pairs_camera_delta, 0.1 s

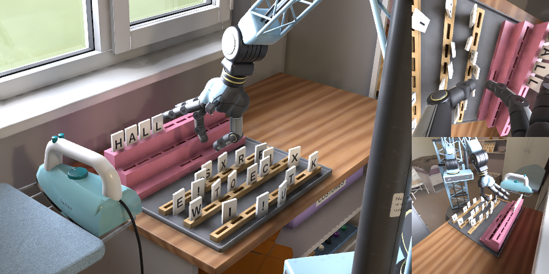R 16 5 1539, -27 79 56, -82 -49 30, 18, tips 0 -21 176, 30 127 155, 0 21 178, -30 127 155. Camera 823, 2 -90 -44

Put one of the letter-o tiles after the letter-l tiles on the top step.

position x=+36 y=+33 z=-15 rotation rx=-0.9 ry=-1.6 rz=-1.8 grip=+1 thumb thumb_x=+0 thumb_y=+0 thumb_z=+0 index index_x=+0 index_y=+1 index_z=-1 middle middle_x=+0 middle_y=+0 middle_z=+0 ring ring_x=+0 ring_y=+1 ring_z=-1
